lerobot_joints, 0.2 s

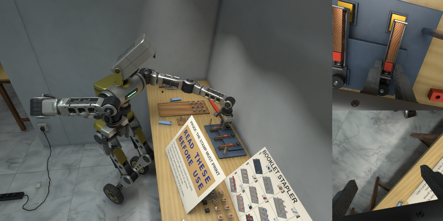R joints 3 124 20 112 130 -96 29, 317 -340 328, 0 0 -100, 0 100 0, 110. L joints 81 26 -81 28 82 -86 43, 610 349 51, 0 0 -100, -67 75 0, 22. Torso joints 368. Base. Camera 804 -753 1009, -40 67 -63, 84 54 4
{"right_j1.pos": 2.7, "right_j2.pos": 123.8, "right_j3.pos": 20.2, "right_j4.pos": 111.6, "right_j5.pos": 129.9, "right_j6.pos": -95.9, "right_j7.pos": 29.1, "right_grip.pos": 100, "left_j1.pos": 81.5, "left_j2.pos": 26.2, "left_j3.pos": -80.8, "left_j4.pos": 27.7, "left_j5.pos": 81.9, "left_j6.pos": -85.8, "left_j7.pos": 43.0, "left_grip.pos": 20, "t1.pos": 368.3, "forward.pos": 0.0, "left.pos": 0.0, "turn_left.pos": 0.0}

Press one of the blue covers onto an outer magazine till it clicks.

{"right_j1.pos": 2.7, "right_j2.pos": 123.8, "right_j3.pos": 20.2, "right_j4.pos": 111.6, "right_j5.pos": 129.9, "right_j6.pos": -95.9, "right_j7.pos": 29.1, "right_grip.pos": 100, "left_j1.pos": 82.8, "left_j2.pos": 27.1, "left_j3.pos": -80.4, "left_j4.pos": 29.5, "left_j5.pos": 81.6, "left_j6.pos": -87.5, "left_j7.pos": 43.8, "left_grip.pos": 20, "t1.pos": 368.3, "forward.pos": 0.0, "left.pos": 0.0, "turn_left.pos": 0.0}
